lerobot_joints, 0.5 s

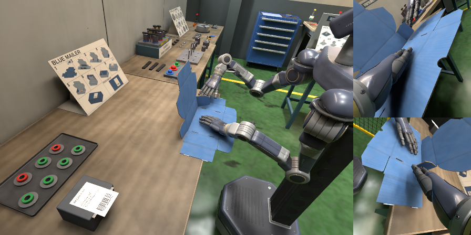R joints 50 50 -47 88 74 -100 -54, 482 -229 865, 1 0 -100, 29 96 0, 29, tips 56 104 74, 25 143 97, 5 153 102, -18 145 97, -40 124 85. L joints 64 -12 -69 120 23 -71 -40, 418 38 807, 25 -20 -95, -71 63 -32, 30, tips 55 -104 74, 27 -144 97, 4 -154 101, -18 -144 98, -39 -122 86. Torso joints 495. Base. Camera 424 839 1481, 20 -77 -61, -95 -30 8
{"right_j1.pos": 49.7, "right_j2.pos": 49.9, "right_j3.pos": -47.5, "right_j4.pos": 87.8, "right_j5.pos": 73.6, "right_j6.pos": -99.5, "right_j7.pos": -53.7, "right_grip.pos": 30, "right_thumb_x.pos": 56.4, "right_thumb_y.pos": 103.7, "right_thumb_z.pos": 74.3, "right_index_x.pos": 25.2, "right_index_y.pos": 143.0, "right_index_z.pos": 97.4, "right_middle_x.pos": 4.5, "right_middle_y.pos": 153.0, "right_middle_z.pos": 102.3, "right_ring_x.pos": -17.8, "right_ring_y.pos": 144.9, "right_ring_z.pos": 97.1, "right_little_x.pos": -39.6, "right_little_y.pos": 123.6, "right_little_z.pos": 84.8, "left_j1.pos": 63.7, "left_j2.pos": -12.3, "left_j3.pos": -68.6, "left_j4.pos": 119.8, "left_j5.pos": 22.6, "left_j6.pos": -71.1, "left_j7.pos": -40.3, "left_grip.pos": 31, "left_thumb_x.pos": 55.2, "left_thumb_y.pos": -103.9, "left_thumb_z.pos": 74.4, "left_index_x.pos": 26.8, "left_index_y.pos": -143.6, "left_index_z.pos": 96.7, "left_middle_x.pos": 4.5, "left_middle_y.pos": -153.9, "left_middle_z.pos": 101.3, "left_ring_x.pos": -17.8, "left_ring_y.pos": -144.3, "left_ring_z.pos": 97.6, "left_little_x.pos": -39.3, "left_little_y.pos": -122.3, "left_little_z.pos": 85.6, "t1.pos": 495.3, "forward.pos": 0.0, "left.pos": 0.0, "turn_left.pos": 0.0}

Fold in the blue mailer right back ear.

{"right_j1.pos": 49.1, "right_j2.pos": 39.4, "right_j3.pos": -53.1, "right_j4.pos": 110.5, "right_j5.pos": 55.1, "right_j6.pos": -94.3, "right_j7.pos": -19.8, "right_grip.pos": 31, "right_thumb_x.pos": 56.3, "right_thumb_y.pos": 103.2, "right_thumb_z.pos": 74.2, "right_index_x.pos": 27.7, "right_index_y.pos": 143.7, "right_index_z.pos": 96.1, "right_middle_x.pos": 4.4, "right_middle_y.pos": 153.9, "right_middle_z.pos": 101.5, "right_ring_x.pos": -17.8, "right_ring_y.pos": 144.9, "right_ring_z.pos": 97.1, "right_little_x.pos": -39.7, "right_little_y.pos": 124.5, "right_little_z.pos": 84.0, "left_j1.pos": 65.1, "left_j2.pos": -8.8, "left_j3.pos": -72.7, "left_j4.pos": 118.2, "left_j5.pos": 20.7, "left_j6.pos": -73.0, "left_j7.pos": -35.4, "left_grip.pos": 16, "left_thumb_x.pos": 55.5, "left_thumb_y.pos": -103.7, "left_thumb_z.pos": 74.5, "left_index_x.pos": 26.8, "left_index_y.pos": -138.7, "left_index_z.pos": 101.7, "left_middle_x.pos": 1.5, "left_middle_y.pos": -137.6, "left_middle_z.pos": 116.5, "left_ring_x.pos": -16.8, "left_ring_y.pos": -142.8, "left_ring_z.pos": 100.0, "left_little_x.pos": -40.1, "left_little_y.pos": -122.6, "left_little_z.pos": 85.5, "t1.pos": 494.7, "forward.pos": 0.1, "left.pos": -0.1, "turn_left.pos": 0.0}
